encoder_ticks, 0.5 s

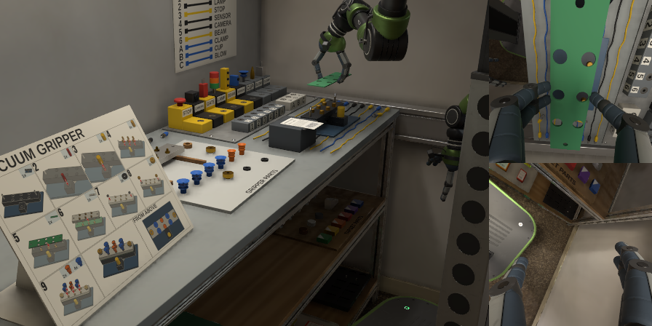R joints 14 -34 74 14 -48 16, 147 -236 720, 44 -24 -87, 64 -60 49, 126, tips 0 -75 146, 12 74 147, -12 74 147. L joints -42 14 91 -32 -82 -126, 494 -74 1036, -1 1 -100, 97 25 -1, 56, tips 0 37 145, 12 -37 146, -12 -36 147. Torso joints 823. Base. Camera -627 1491 1440, 65 -67 -35, -72 -70 1
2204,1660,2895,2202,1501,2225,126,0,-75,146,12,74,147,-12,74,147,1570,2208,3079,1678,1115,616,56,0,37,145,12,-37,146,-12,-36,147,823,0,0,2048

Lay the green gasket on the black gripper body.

2205,1660,2895,2203,1501,2223,126,0,-75,146,12,74,147,-12,74,147,1539,2218,2933,1658,1210,721,41,0,30,144,12,-32,146,-12,-31,146,823,0,0,2048
